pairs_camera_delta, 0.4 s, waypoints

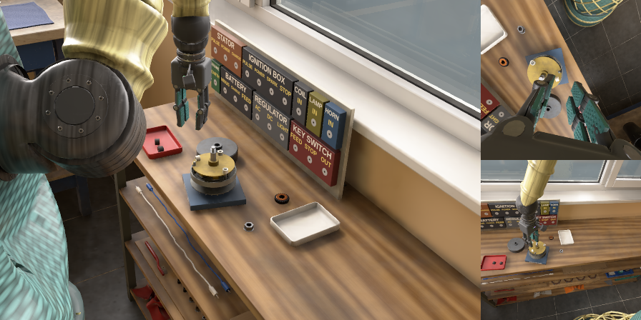R -114 -102 1391, -3 84 54, -96 -18 23, 33. Base. Camera 898, 2 -84 -55

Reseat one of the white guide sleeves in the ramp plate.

position x=-5 y=+50 z=+34 rotation rx=-1.0 ry=+30.0 rz=+19.8 | base forward=+0 left=+0 turn_left=+0.0
